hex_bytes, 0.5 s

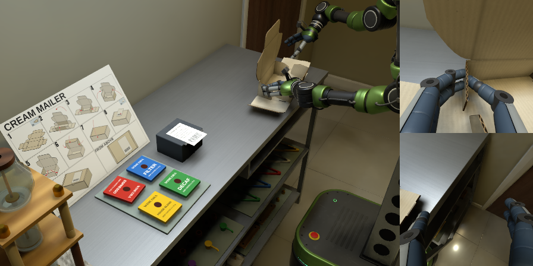R 437 870 1857, -67 74 9, 4 -8 100, 126, tips 0 -75 146, 12 74 147, -12 74 147. L 263 840 1443, -71 37 60, 63 -4 78, 0, tips 0 6 144, 12 -8 146, -12 -8 145. Base. Camera 891, 0 59 80, 100 0 0

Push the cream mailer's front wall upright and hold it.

9284E441D597627A840008008008008008008008008008008728147E98CD4EF76DFFF800800800800800800800800800800800800
